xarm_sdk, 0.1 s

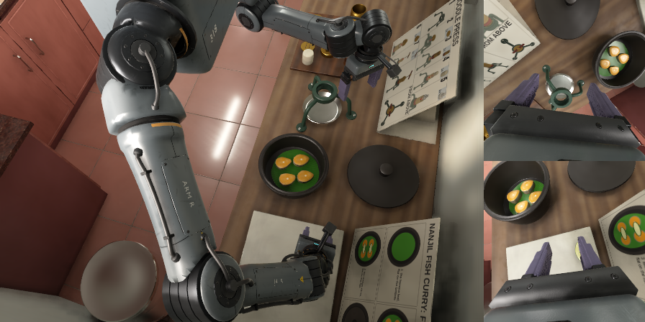R 366 -270 115, 1 62 -79, 100 -5 -3, 52. L 390 156 242, 0 -12 -99, -72 -69 8, 94. Base. Camera 337 -529 1120, -22 39 -90, 95 28 -11
right.set_servo_cartesian([366.3, -270.0, 115.1, -177.8, -38.2, 85.6])
right.set_gripper_position(469)
left.set_servo_cartesian([390.3, 156.5, 242.4, 175.3, -4.8, -46.0])
left.set_gripper_position(850)
base.move(0.0, 0.0, 0.0)

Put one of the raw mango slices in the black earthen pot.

right.set_servo_cartesian([383.7, -295.3, 111.2, -179.4, -40.1, 95.4])
left.set_servo_cartesian([390.3, 156.3, 242.5, 175.3, -4.8, -46.0])
base.move(-0.2, -0.1, 0.0)
